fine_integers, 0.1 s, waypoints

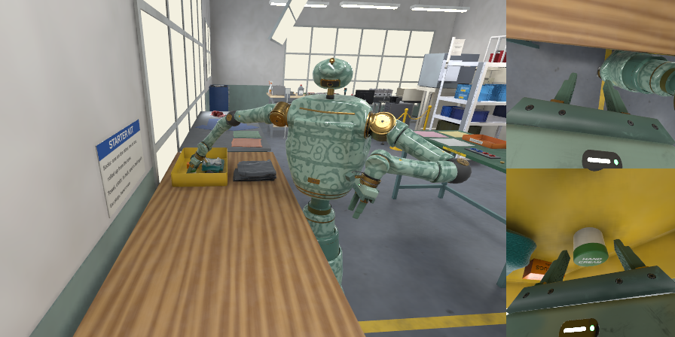R 97 -856 835, 12 -48 -87, 98 22 2, 83. L 337 230 999, 13 -24 -96, -87 -49 1, 50. Base. Camera 1321 381 1518, -79 -49 -36, -53 85 2
9686,-85592,83549,16864,20975,-4317,8253,33656,23009,99946,25730,-14988,3501,4953,0,0,0

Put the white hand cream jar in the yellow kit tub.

9607,-84856,84361,16793,21017,-4314,8455,33676,23090,99915,25723,-14984,3500,5036,24,33,9
